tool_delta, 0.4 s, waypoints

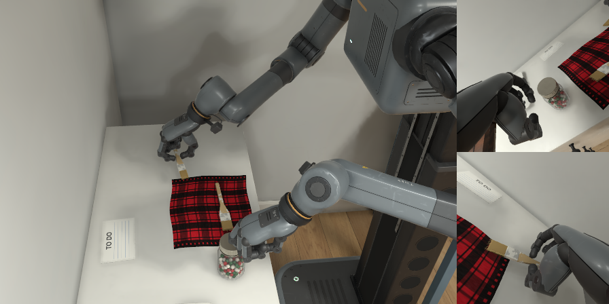R -127 812 962, -2 100 0, -100 -2 -8, 4, tips 17 31 107, 25 57 109, 6 45 63, -13 42 57. L 66 745 594, 0 100 0, 99 0 10, 10, tips 18 -28 107, 26 -65 109, 6 -44 75, -13 -40 67. Camera 857, 1 63 77, 100 -1 0

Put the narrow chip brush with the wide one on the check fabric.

R598392506501500520496t501505498i500494497m500500500r500499500 L500500500500500500501t500500500i500500500m500500500r500499500
